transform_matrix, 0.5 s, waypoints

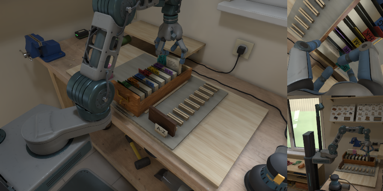R 629 -146 157, 4 -7 -100, 16 98 -6, 119, tips 0 -68 158, 21 0 124, 0 70 160, -21 0 124. Base. Camera -105 -494 604, 63 42 -65, 57 -82 2
matrix: -0.986 0.160 0.043 0.629 0.157 0.985 -0.072 -0.146 -0.054 -0.064 -0.997 0.157; gripper: 0.119; thumb: 0.000 -0.068 0.158; index: 0.021 0.000 0.124; middle: 0.000 0.070 0.160; ring: -0.021 0.000 0.124
base: 0.000 0.000 0.000

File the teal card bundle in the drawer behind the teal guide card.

matrix: -0.987 0.159 0.018 0.631 0.158 0.987 -0.026 -0.150 -0.022 -0.023 -1.000 0.127; gripper: 0.104; thumb: 0.000 -0.053 0.158; index: 0.021 0.000 0.125; middle: 0.000 0.049 0.160; ring: -0.021 0.000 0.125
